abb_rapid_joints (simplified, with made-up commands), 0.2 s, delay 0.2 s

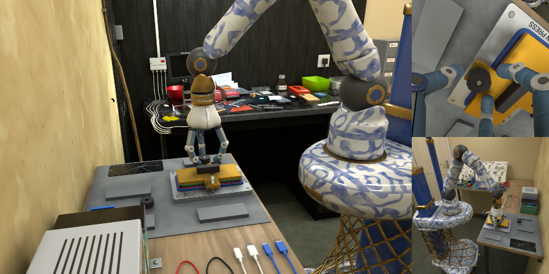R joints 16 23 -9 115 6 43 -106, 435 -159 59, 0 1 -100, 21 98 1, 48, tips 0 -32 147, 27 16 147, -22 25 147. Torso joints 490. Base. Camera 749 569 418, -38 -86 -36, -91 41 -3
MoveAbsJ [16.1,22.8,-8.6,115.1,5.6,42.6,-106.3], v10, fine, tool0;
g_MoveTo 48.2;
Set_thumb [0.0,-31.6,147.1];
Set_index [27.1,15.6,146.7];
Set_middle [-22.4,24.7,146.9];
Set_torso [490.2];
Set_base [0.0,0.0,0.0];

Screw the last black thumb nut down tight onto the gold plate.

MoveAbsJ [16.0,23.1,-8.6,115.0,5.6,42.3,-106.1], v10, fine, tool0;
g_MoveTo 49.2;
Set_index [27.3,15.5,146.8];
Set_middle [-28.7,16.8,146.9];
Set_base [0.5,-0.1,0.0];
